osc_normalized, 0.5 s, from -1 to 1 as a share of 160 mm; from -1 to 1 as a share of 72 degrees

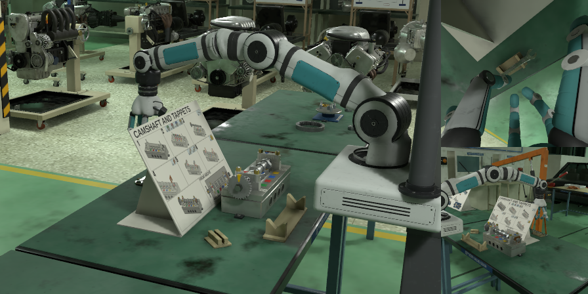R 785 -112 138, 1 0 -100, 100 5 1, 29, tips 0 -22 146, 112 -36 129, 13 18 147, -13 18 147, -112 -37 129. Base. Camera -148 1491 674, 38 -88 -29, -92 -40 3

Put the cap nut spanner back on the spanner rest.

[-0.221, -0.136, 0.726, -0.016, -0.097, -0.092, 0.64, 0.000, 0.000, 0.000, 0.000, 0.000, 0.000, 0.000, 0.000, 0.000, 0.000, 0.000, 0.000, 0.000, 0.000, 0.000, 0.000, 0.000, 0.000]
